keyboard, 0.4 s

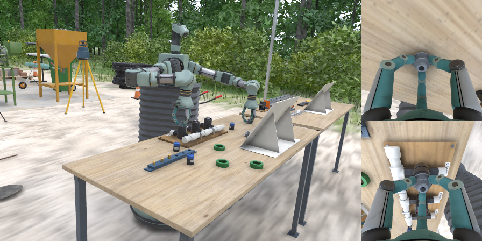R 32 381 1498, -3 100 4, -37 -5 93, 32, tips 0 -21 145, 22 12 146, -21 14 147. L 515 460 1983, 0 100 0, 42 0 -91, 32, tips 0 24 146, 21 -13 146, -21 -12 147. Base. Camera 484, 1 24 97, 100 -6 0

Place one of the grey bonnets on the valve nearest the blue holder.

R> z7 thumb 0 -13 4 index 21 11 9 middle -21 12 8 L> x15
